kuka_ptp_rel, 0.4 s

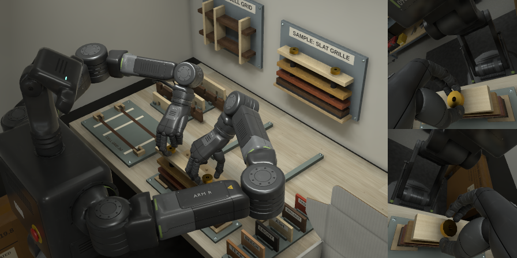R joints 94 28 -89 89 129 -97 -96, 381 -80 1003, 0 0 -100, -94 34 0, 35, tips 15 22 124, 24 72 125, 6 72 125, -10 40 66, -22 39 60. L joints 95 30 -91 91 130 -95 -96, 379 91 1002, 0 -1 -100, 93 36 0, 21, tips 16 -28 124, 24 -63 125, 7 -64 125, -10 -42 57, -22 -41 51. Torso joints 298. Base. Camera -300 -1000 2040, 46 65 -61, 79 -61 -6

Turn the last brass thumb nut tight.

R: PTP_REL {A1 2.47, A2 -5.62, A3 -3.95, A4 -2.94, A5 -0.93, A6 -7.84, A7 -17.30}
R: GRIP(35.2)
L: PTP_REL {A1 1.29, A2 -5.79, A3 -2.37, A4 -2.96, A5 -1.90, A6 -8.70, A7 -16.35}
L: GRIP(5.8)
L: SET_thumb({thumb_x 0.1, thumb_y -2.0, thumb_z -1.1})
SET_torso({t1 1.9})
